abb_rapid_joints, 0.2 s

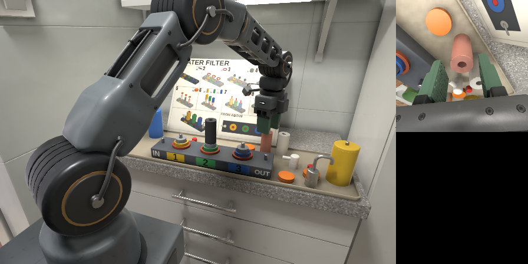R joints 25 38 77 0 65 -90, 551 -228 91, 0 0 -100, 91 -42 0, 45. Torso joints 404. Camera -133 -261 364, 85 33 -40, 36 -93 -2
MoveAbsJ [24.8,38.3,77.1,-0.3,64.6,-89.7], vmax, fine, tool0;
g_MoveTo 45.4;
Set_torso [403.8];

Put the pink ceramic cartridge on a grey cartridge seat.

MoveAbsJ [24.8,38.9,77.6,0.3,63.7,-90.0], vmax, fine, tool0;
